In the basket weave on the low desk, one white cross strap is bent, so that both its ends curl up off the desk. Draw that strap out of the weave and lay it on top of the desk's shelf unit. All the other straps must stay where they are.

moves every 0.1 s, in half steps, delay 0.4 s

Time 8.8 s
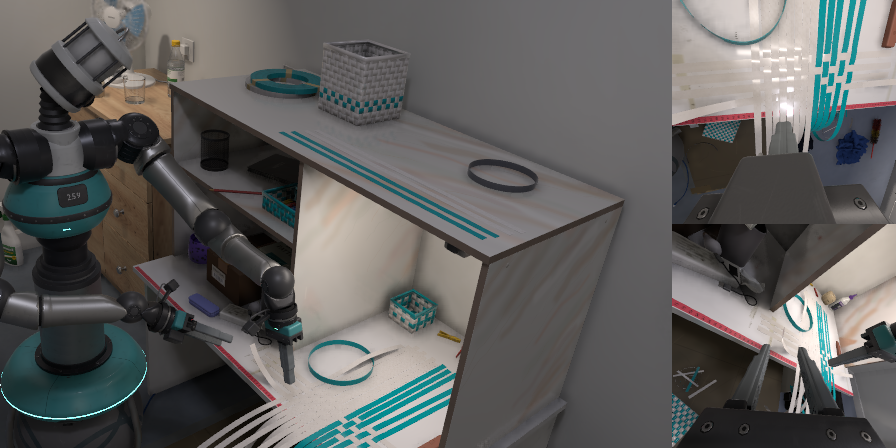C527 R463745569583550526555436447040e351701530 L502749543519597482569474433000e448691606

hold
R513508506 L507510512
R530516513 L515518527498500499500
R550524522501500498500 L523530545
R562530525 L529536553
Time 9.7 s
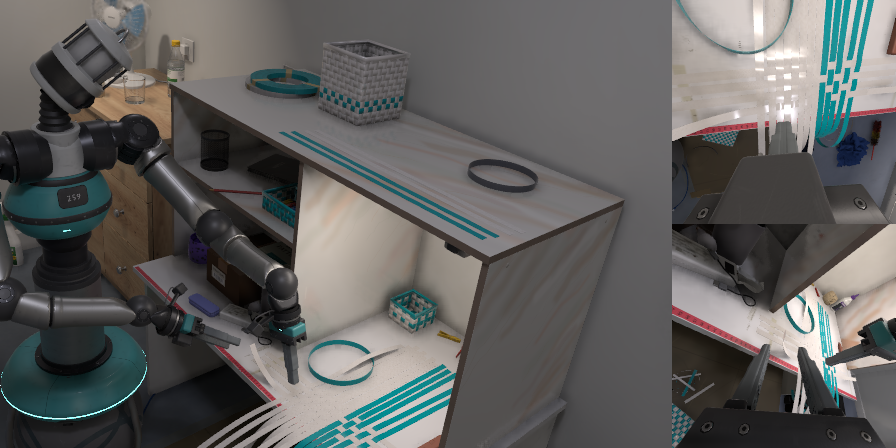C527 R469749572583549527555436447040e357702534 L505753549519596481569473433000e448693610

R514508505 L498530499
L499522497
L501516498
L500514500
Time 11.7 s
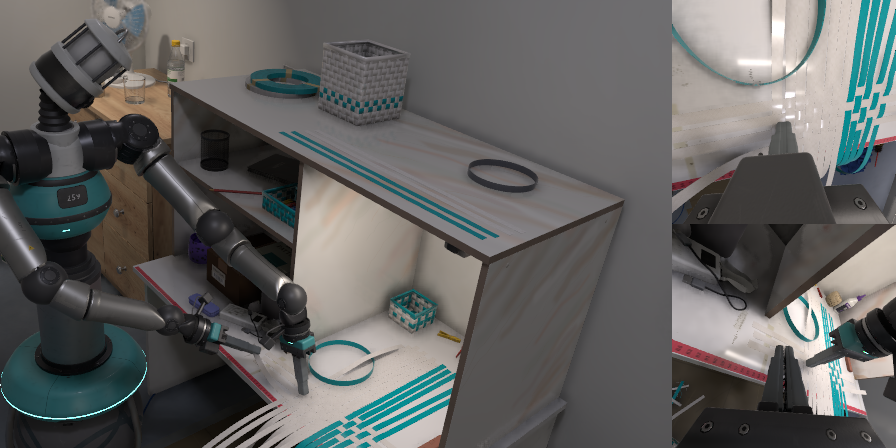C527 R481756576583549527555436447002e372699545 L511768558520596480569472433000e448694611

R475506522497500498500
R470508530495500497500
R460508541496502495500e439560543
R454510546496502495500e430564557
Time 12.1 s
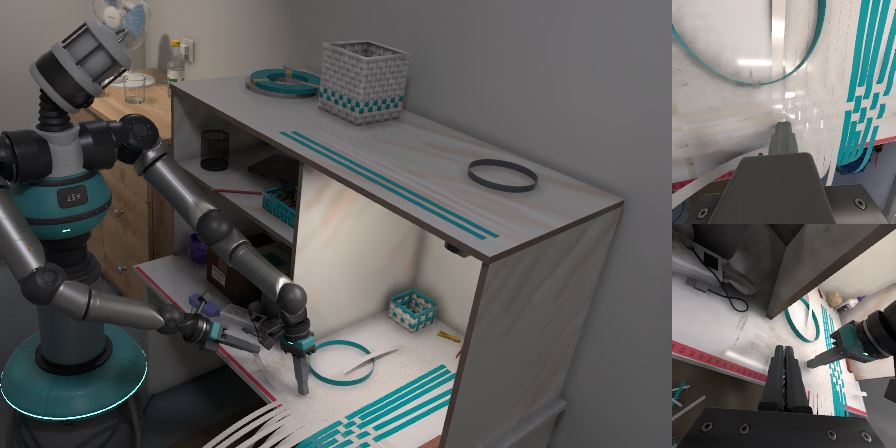C527 R480756578583549527555435447002e371699545 L511768558520596480569472433000e448694611

R450508548498500499500e434554559
R449506550502500504500e439542558
R448504552507500507500e445532557
R450502553509500511500e450524548
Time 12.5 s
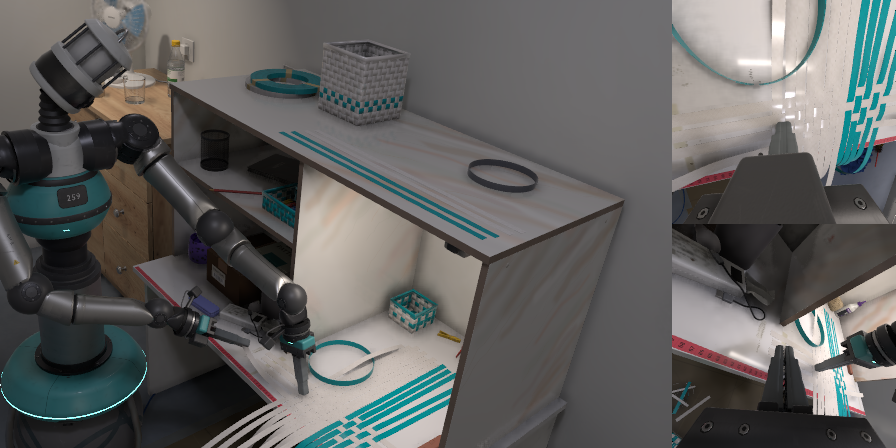C527 R473757585585547525553432448002e361709550 L511768558520596480569472433000e448693611

R447500556513498513500
R449500554514498515500
R447500556518498517500
R446498555518498520500
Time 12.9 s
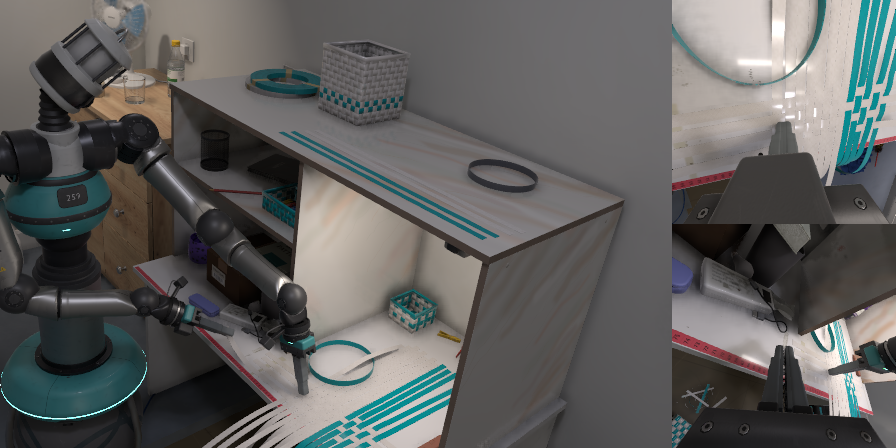C527 R461758596583549526555436447002e348719563 L511768558520596480569472433000e448693611

R447494553520498523500
R450492553522500525500
R454492551522500525500
R455492549522498525500e491502506
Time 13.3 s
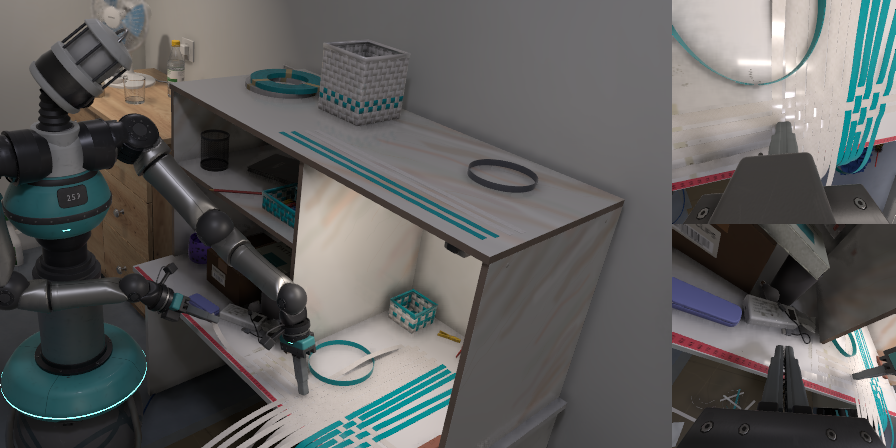C527 R451758607578554532561446442002e340722569 L511768558520596480569472433000e448693611

R457490546522498525500e497500491
R456490543522498525500e500498486
R456490543522498525500e497500493
R456490543522498525500e499500494
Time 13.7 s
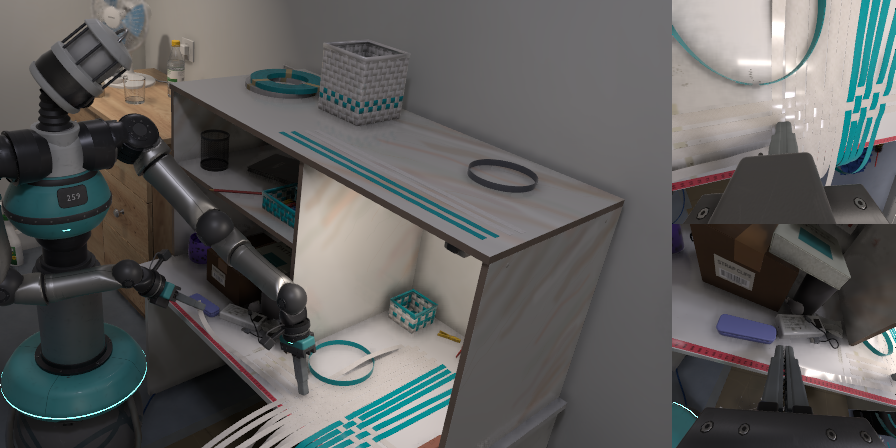C527 R439756619566562542569470435002e335723574 L511768558520596480569472433000e448693611

R458490544522498525500e502500489
R459490542523498523500e505498486 L495514504
R466490535518498520500e503498488 L495498504
R477490523514500515500e504498491 L494480501502500501510
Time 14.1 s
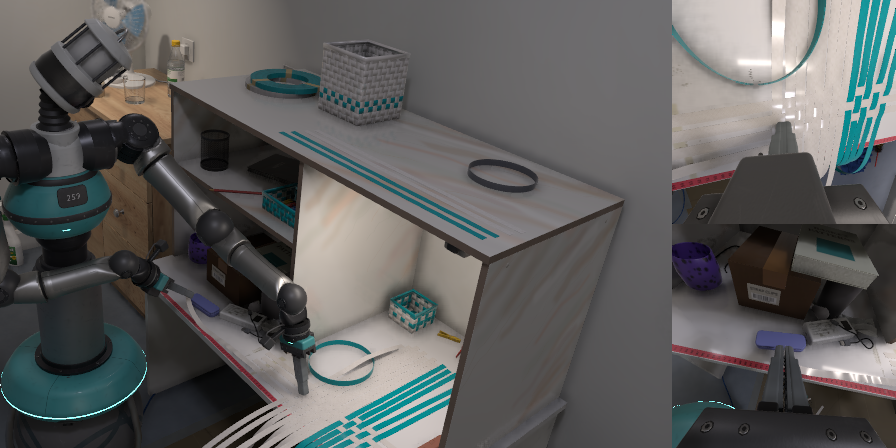C527 R429754629555565553573494432002e334723573 L511768558520596480569472433000e448693611

R493474507507500507500 L489458480500500500508
R504454493 L483444457500500500514
R517450478 L478452439
R520458470 L474462432500500500514
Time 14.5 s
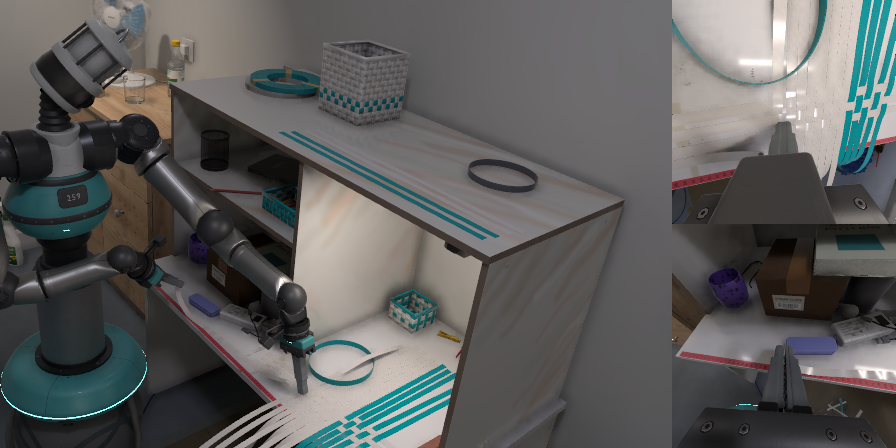C527 R422752637544564563573515434002e334723570 L510768558520596481569473433000e448694611

R517468471 L470468427
R513480477 L472472430
R509490487 L483482457
L496494485
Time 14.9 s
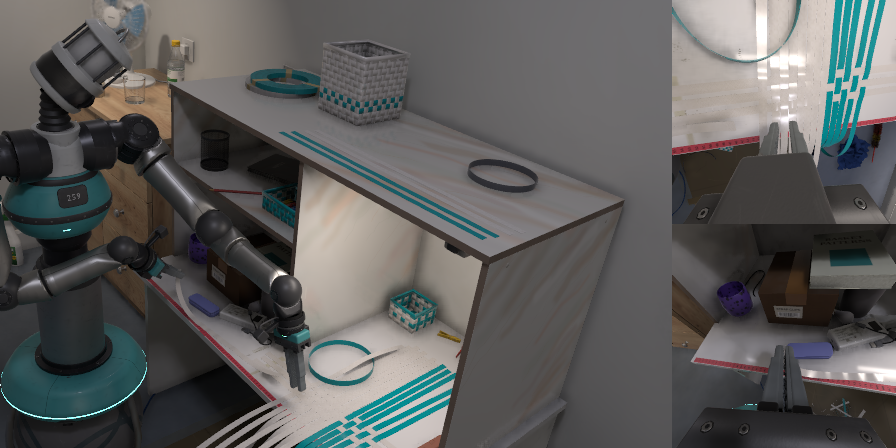C527 R423743635543563564573517434002e337722568 L506758548520596481569472433020e448693609

L500500500
R500500500
hold
hold
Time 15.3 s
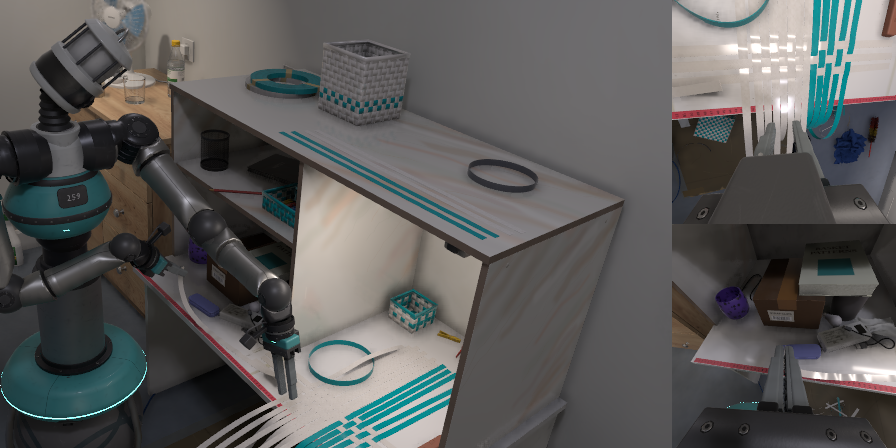C527 R425739631543563564573517434002e341721565 L502753537520596481569473433024e446688599

hold
R500498500
R500494500e500494500 L500494500e502494504
R500486500e500486500 L500486500e502486504
R500478500e500476500 L500476500e502476501
R500470500e500468500 L498470499e500470500
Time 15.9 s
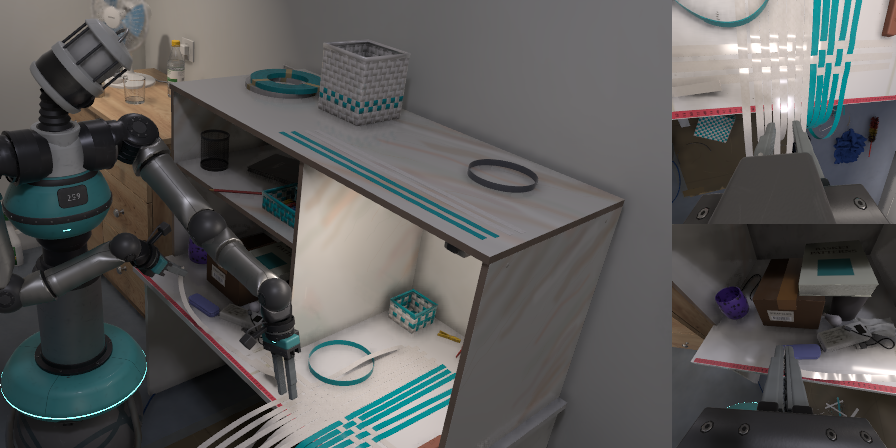C527 R425739631543563564573517434002e341721565 L502753537520596481569472433024e446688599

R500464500e500462500 L500464500e500464500
R500458500e502458501 L500458500e500460500
R500452500e503458499 L500452500e501460503
R500450500e503458499 L500450500e501460503
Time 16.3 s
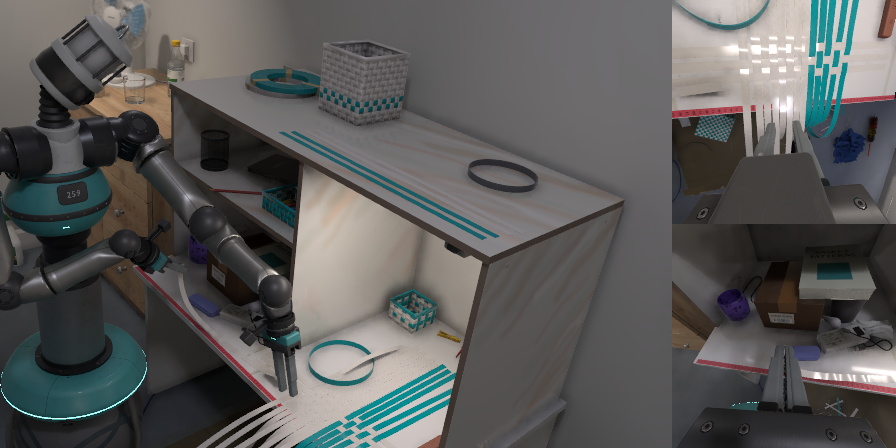C527 R425736631543563564573517434002e341719565 L502750537520596481569472433024e446685600

R500454500e502458501 L500454500e501460503
R500460500e500460500 L500460500e500460500
R500460500e500460500 L500460500e500460500
R500462500e500458500 L500462500e500460500
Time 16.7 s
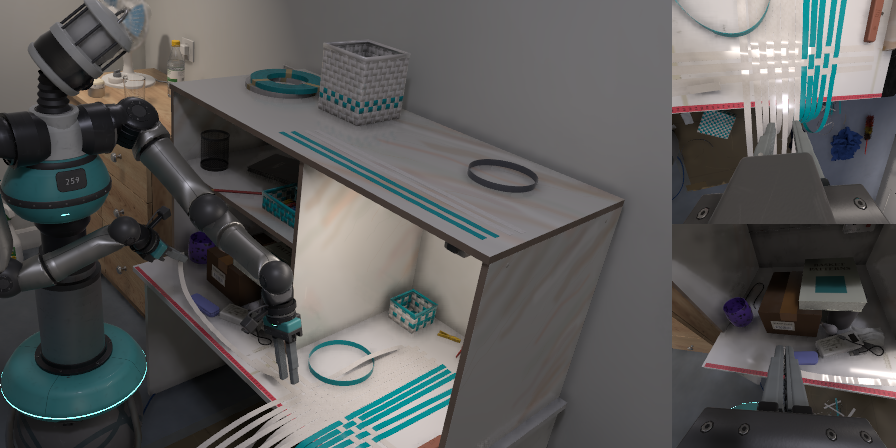C527 R425727631543563564573517434002e341710565 L502741537520596481569472433024e446677600

R500460500e500458500 L500462500e500460500
R500458500e500458500 L500458500e499460502
R500460500e500458500 L500458500e500460500
R500462500e499460502 L500462500e500460500
